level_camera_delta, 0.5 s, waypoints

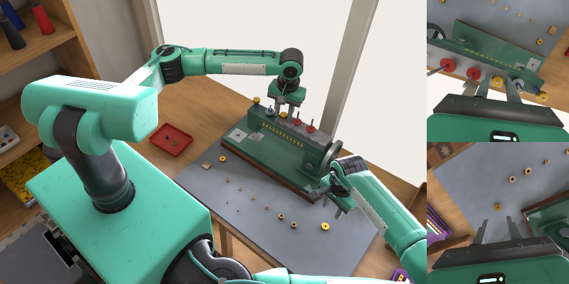R 306 929 497, 0 100 0, -54 0 84, 40. L 187 811 799, -1 100 0, -85 -1 52, 34. Base. Camera 1068, -5 76 65, 100 6 0

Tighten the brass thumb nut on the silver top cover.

R500499500 L501498501501372499500 B500500500
